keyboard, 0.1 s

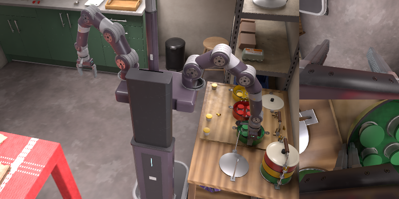R 531 1364 1107, 1 100 -1, 27 0 96, 6. L -468 1129 1538, 0 100 0, -96 0 27, 94. Base. Camera 1396, -3 67 75, 100 5 0

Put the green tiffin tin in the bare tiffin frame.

R> r13 s1 x6 L> d1
